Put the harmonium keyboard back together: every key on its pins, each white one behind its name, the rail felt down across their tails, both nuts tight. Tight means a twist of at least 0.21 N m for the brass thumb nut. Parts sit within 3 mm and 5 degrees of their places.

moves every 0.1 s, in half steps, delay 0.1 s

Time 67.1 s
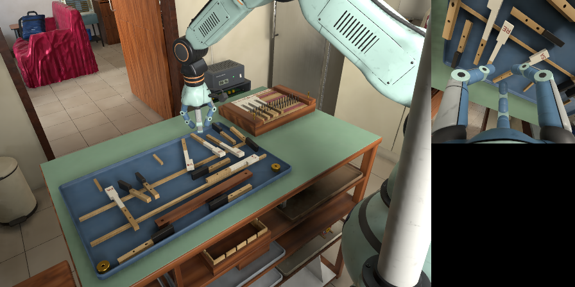C533 R478622458501600505419504442034t500475647i521512646m479513647e535512410

R422500403
R420500403498500502500
R422500405496498502500
R422500403
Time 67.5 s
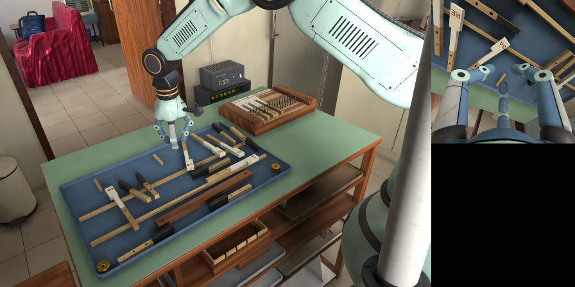C533 R461622437501600504419503441034t500475647i521512646m479513647e527514400

R422502403
R422502405
R422504403498500502500
R424516407
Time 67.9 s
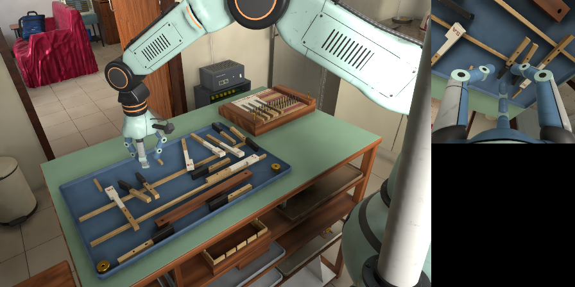C533 R444622416501600502420502440034t500475647i521512646m479513647e517520390

R429530415498498502500
R448546436
R469554460
R485548483
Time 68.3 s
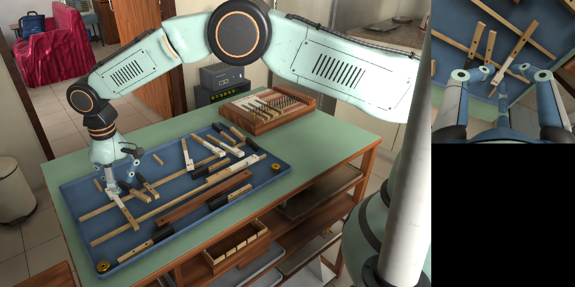C533 R430628398500600501420501440034t500475647i521512646m479513647e508533382

R496534498
R500518500
hold
hold
